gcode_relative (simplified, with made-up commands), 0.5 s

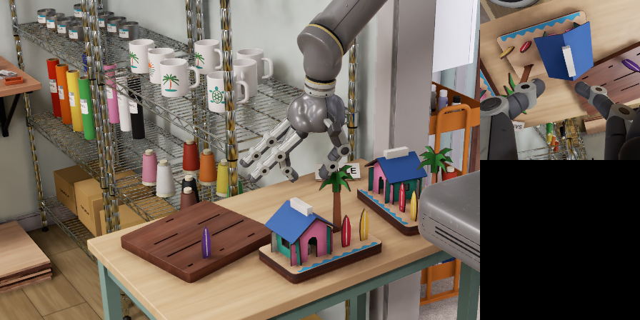R 446 194 199, 15 4 -99, 25 97 7, 44, tips 0 -35 176, 30 125 157, 0 33 178, -30 125 157. Camera -804 1005 837, 82 -43 -38, -48 -88 -4

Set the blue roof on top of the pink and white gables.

G91 G1 X10.5 Y-24.6 Z-0.3 A0.1 B2.3 C-20.0 S44.3
